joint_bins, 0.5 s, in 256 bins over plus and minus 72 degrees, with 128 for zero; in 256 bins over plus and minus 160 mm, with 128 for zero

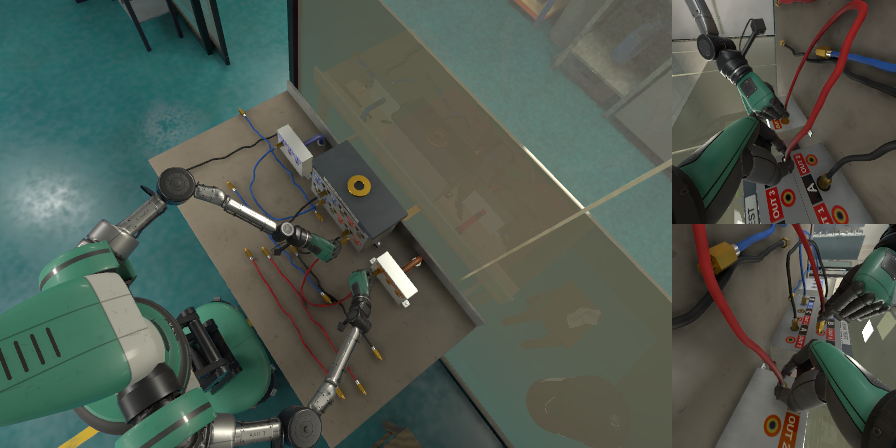R joints 61 37 -73 65 106 -22 -108, 686 -152 72, 79 -2 -61, 2 100 0, 1, tips 13 35 124, 16 57 125, 6 45 65, -10 42 58, -22 41 52. L joints 93 25 -118 80 14 -11 20, 644 -4 119, 81 1 -59, -1 100 1, 0, tips 15 -38 124, 16 -58 126, 7 -45 63, -10 -43 56, -22 -42 51. Torso joints 335. Base. Camera 318 -263 1354, 28 24 -93, 81 -58 9

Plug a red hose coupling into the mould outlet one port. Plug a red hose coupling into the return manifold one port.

129 129 127 130 127 128 130 20 128 123 130 127 134 129 128 128 132 128 127 133 128 127 132 128 128 128 127 128 128 128 0 128 128 128 128 128 128 128 128 128 128 128 128 128 128 128 128 128 128 128
